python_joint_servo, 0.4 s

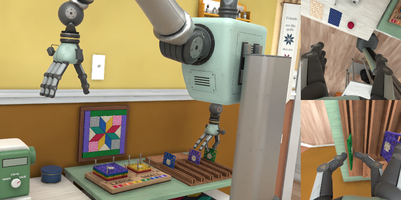R joints 24 63 -33 52 -70 -13 -11, 406 -637 96, 0 3 -100, 28 96 3, 18, tips 0 -19 145, 23 102 129, 0 17 146, -23 102 129. L joints 11 124 -7 130 -71 29 -141, 341 443 484, 0 0 -100, 0 -100 0, 126, tips 0 76 145, 23 -74 147, 0 -74 147, -23 -74 147. Torso joints 931. Base. Camera -561 1167 635, 61 -78 -14, -77 -63 8
right.servo_j([0.413, 1.099, -0.574, 0.907, -1.221, -0.232, -0.195])
right.gripper.move(0.018)
right.move_thumb(0.000, -0.019, 0.145)
right.move_index(0.023, 0.102, 0.129)
right.move_middle(0.000, 0.017, 0.146)
right.move_ring(-0.023, 0.102, 0.129)
left.servo_j([0.195, 2.166, -0.128, 2.260, -1.243, 0.502, -2.466])
left.gripper.move(0.126)
left.move_thumb(0.000, 0.076, 0.145)
left.move_index(0.023, -0.074, 0.147)
left.move_middle(0.000, -0.074, 0.147)
left.move_ring(-0.023, -0.074, 0.147)
torso.move(0.931)
base.move(0.000, 0.000, 0.000)

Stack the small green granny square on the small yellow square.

right.servo_j([0.425, 1.067, -0.593, 0.852, -1.188, -0.234, -0.232])
right.gripper.move(0.008)
right.move_thumb(0.000, -0.012, 0.145)
right.move_middle(0.000, 0.013, 0.146)
right.move_ring(-0.023, 0.103, 0.130)
left.servo_j([0.197, 2.166, -0.129, 2.261, -1.243, 0.502, -2.466])
